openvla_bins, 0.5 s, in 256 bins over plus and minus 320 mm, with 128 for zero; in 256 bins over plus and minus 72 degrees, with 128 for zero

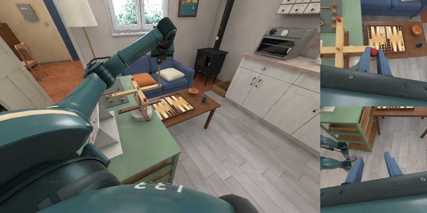R 599 159 238, -54 19 82, 69 -47 56, 48. L -4 -260 609, -14 14 98, 98 -11 15, 16. Base. Head 34 40. Camera 621, 0 -77 -64

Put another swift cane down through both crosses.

128 128 128 128 128 128 110 125 119 141 129 129 127 1 128 128 128 128 128
